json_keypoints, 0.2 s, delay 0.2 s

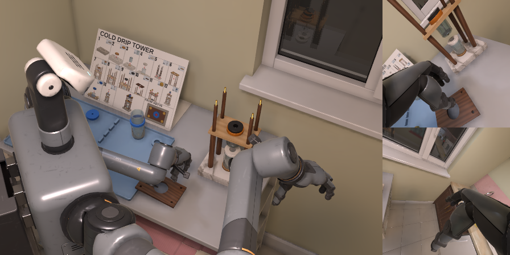R 542 -224 1338, 0 0 -100, 100 0 0, 96, tips 17 -13 122, 29 106 123, 6 107 125, -18 107 121. L 444 249 914, -4 6 -100, -80 -61 0, 42, tips 17 -18 124, 26 -76 125, 6 -76 124, -13 -41 66. Base. Camera -14 -780 2315, 30 62 -72, 91 -40 3
{"right": {"points": [541.8, -224.0, 1457.7, 483.8, -223.8, 1337.8, 599.8, -224.0, 1337.7], "thumb": [16.8, -12.7, 121.9], "index": [29.1, 106.0, 123.5], "middle": [5.6, 107.0, 124.6], "ring": [-18.0, 106.8, 121.1]}, "left": {"points": [449.6, 242.4, 1033.5, 419.8, 230.8, 913.8, 468.8, 268.1, 913.9], "thumb": [16.7, -17.7, 123.9], "index": [26.1, -75.6, 124.7], "middle": [5.6, -75.8, 124.3], "ring": [-13.1, -40.6, 66.3]}, "base": [0.0, 0.0, 0.000]}

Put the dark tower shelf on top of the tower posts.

{"right": {"points": [541.8, -224.1, 1457.7, 483.8, -224.0, 1337.7, 599.8, -224.1, 1337.7]}, "left": {"points": [395.1, 260.2, 968.3, 363.9, 250.1, 848.9, 411.6, 288.3, 848.9], "thumb": [16.6, -17.8, 123.9], "index": [26.2, -75.5, 124.7], "middle": [5.6, -76.3, 124.1], "ring": [-13.3, -40.6, 65.9]}, "base": [0.0, 0.1, 0.000]}
